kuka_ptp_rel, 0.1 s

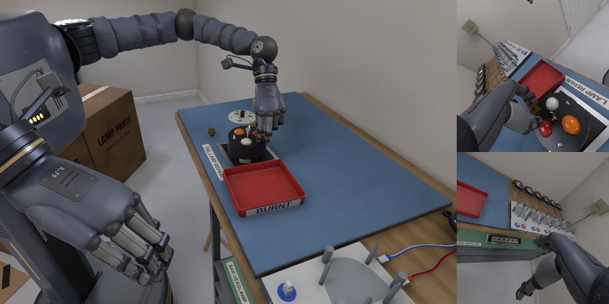R joints 69 70 -45 136 70 -95 58, 430 -261 208, 0 0 -100, 100 0 0, 96, tips 15 -12 123, 21 106 124, 4 106 125, -13 107 122, -28 104 102. L joints 93 50 -97 85 118 -58 -46, 576 199 105, -1 0 -100, -29 96 0, 27, tips 15 -26 124, 23 -68 126, 6 -68 125, -10 -40 66, -22 -39 59. Torso joints 693. Base. Camera 595 -430 497, -14 79 -59, 98 18 1

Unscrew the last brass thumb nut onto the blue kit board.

R: PTP_REL {A1 0.08, A2 -0.06, A3 0.02, A4 0.02, A5 0.04, A6 -0.11, A7 0.04}
L: PTP_REL {A1 -0.73, A2 -3.83, A3 1.16, A4 -6.48, A5 2.68, A6 -8.34, A7 -12.11}
L: GRIP(27.7)
